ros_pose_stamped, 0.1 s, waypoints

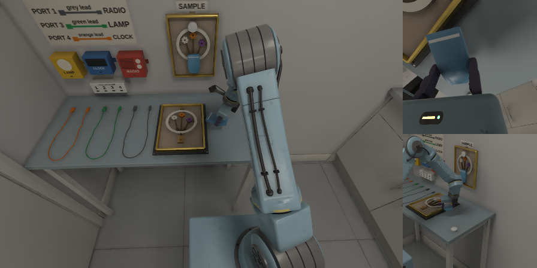R 599 60 72, 12 25 -96, 88 -47 -2, 57. Camera 15 181 671, 62 -3 -78, -5 -100 0
pose: {position: {x: 0.5986, y: 0.0600, z: 0.0716}, orientation: {x: -0.850, y: -0.507, z: -0.115, w: 0.079}}
gripper: {position: 0.0566}

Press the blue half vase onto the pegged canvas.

pose: {position: {x: 0.5614, y: 0.1329, z: 0.0735}, orientation: {x: -0.951, y: -0.280, z: -0.130, w: 0.030}}
gripper: {position: 0.0479}
